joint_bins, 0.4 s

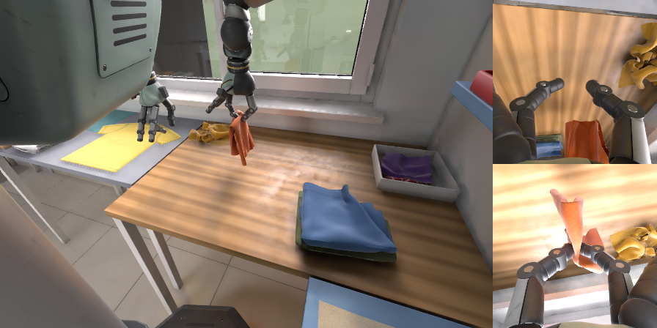R joints 88 41 -104 112 -72 -14 93, 495 -174 197, 14 3 -99, 38 92 8, 1, tips 0 -9 144, 23 103 128, 0 10 145, -23 103 129. L joints 92 25 -115 97 -58 -2 -36, 522 84 160, 4 -12 -99, 95 -29 8, 28, tips 0 24 145, 23 -103 129, 0 -22 146, -23 -103 129. Torso joints 835. Base. Camera -160 -244 482, 81 8 -58, 6 -100 -5

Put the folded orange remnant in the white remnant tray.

128 134 129 130 128 127 130 0 128 128 128 128 128 128 128 128 128 128 128 128 128 128 128 128 128 128 128 56 128 128 128 128 128 128 128 128 128 128 128 128 128 128 128 128
